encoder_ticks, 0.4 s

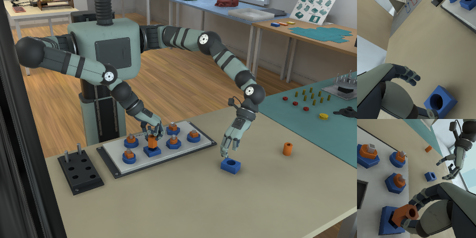R joints 110 26 63 113 34 10 -59, 459 7 87, -1 1 -100, 58 81 0, 23, tips 13 20 105, 20 56 106, 5 57 105, -9 35 50. L joints 101 21 29 43 -9 -56 -78, 653 205 80, 0 -1 -100, -34 94 0, 58, tips 13 -4 104, 20 -75 105, 6 -74 105, -8 -34 55. Torso joints 715. Base. Camera 1344 -406 698, -75 44 -49, 50 87 1
3297,2340,2760,3334,2436,2162,1374,23,13,20,105,20,56,106,5,57,105,-9,35,50,3201,2287,2374,2540,1947,1415,1161,58,13,-4,104,20,-75,105,6,-74,105,-8,-34,55,715,0,0,2048

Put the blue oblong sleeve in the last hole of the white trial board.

3297,2342,2759,3336,2435,2163,1373,8,14,26,104,19,54,105,5,54,104,-9,34,52,3200,2291,2371,2555,1960,1460,1177,58,13,-3,104,20,-74,105,6,-74,105,-8,-34,55,715,0,0,2048
